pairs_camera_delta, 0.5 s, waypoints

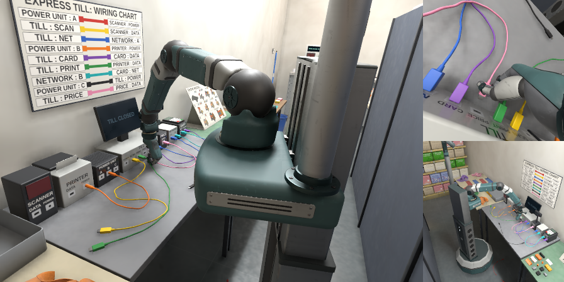R -292 99 1199, -52 63 58, 64 73 -22, 0, tips 50 48 115, 20 44 117, 5 37 70. Base. Camera 1343, 5 -93 -36

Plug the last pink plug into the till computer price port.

position x=+1 y=-5 z=-3 rotation rx=-0.2 ry=-0.1 rz=+0.0 thumb thumb_x=-3 thumb_y=+0 thumb_z=+2 index index_x=+0 index_y=-2 index_z=+0 middle middle_x=+0 middle_y=+0 middle_z=+1 | base forward=+0 left=+0 turn_left=+0.0
